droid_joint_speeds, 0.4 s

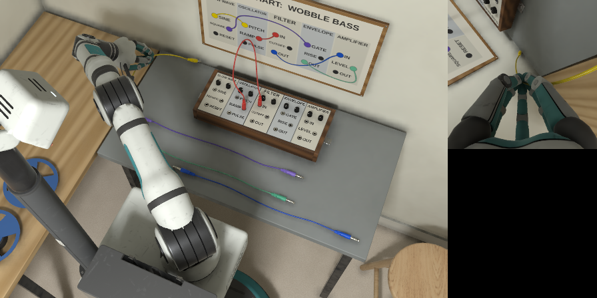R joints -52 67 56 -53 63 4, 648 460 971, 62 -37 -69, 32 92 -21, 5, tips 0 -10 148, 11 -3 150, 7 9 151, -6 9 150, -11 -3 151. Torso joints 767. Base. Camera -238 -257 2347, 43 22 -88, 41 -91 -3

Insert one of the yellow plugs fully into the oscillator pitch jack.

[-0.09, -0.28, 0.43, -0.06, -0.09, 0.14, 1.00, 0.000, 0.014, -0.001, -0.013, 0.005, -0.005, -0.009, -0.011, -0.006, 0.008, -0.010, -0.004, 0.013, 0.004, -0.005, 0.000, 0.000, 0.000, 0.000]
